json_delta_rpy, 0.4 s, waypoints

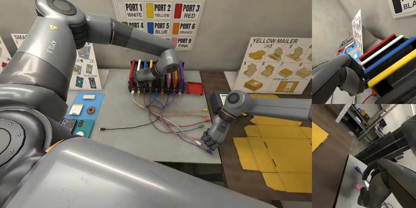R 337 -159 24, -1 25 -97, -99 11 4, 9, tips 17 29 107, 25 64 109, 6 44 75, -13 40 66. L 510 224 94, 6 15 -99, 25 -96 -14, 0, tips 15 -39 123, 24 -56 126, 6 -51 124, -14 -43 56. Base. Head 18 58. Camera 113 21 577, 51 17 -84, 31 -95 0

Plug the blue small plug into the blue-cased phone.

{"right": {"position": {"x": 2.0, "y": 0.4, "z": -0.9}, "rotation": {"roll": 0.0, "pitch": 0.2, "yaw": 0.0}, "thumb": {"thumb_x": -0.1, "thumb_y": -0.3, "thumb_z": 0.0}, "index": {"index_x": 0.4, "index_y": 0.0, "index_z": 0.0}, "middle": {"middle_x": 0.0, "middle_y": 0.0, "middle_z": -0.1}, "ring": {"ring_x": -0.2, "ring_y": 0.1, "ring_z": -0.6}}, "left": {"position": {"x": 0.7, "y": -0.2, "z": -0.3}, "rotation": {"roll": 0.1, "pitch": -0.2, "yaw": 0.0}, "thumb": {"thumb_x": 1.7, "thumb_y": 0.1, "thumb_z": -0.5}, "index": {"index_x": 0.0, "index_y": -2.1, "index_z": -1.0}, "middle": {"middle_x": 0.0, "middle_y": -6.0, "middle_z": -1.0}, "ring": {"ring_x": 0.0, "ring_y": 1.7, "ring_z": 7.7}}, "base": {"forward": 0.2, "left": 0.0, "turn_left": 0.0}, "head": {"pan": 0.1, "tilt": 0.0}}
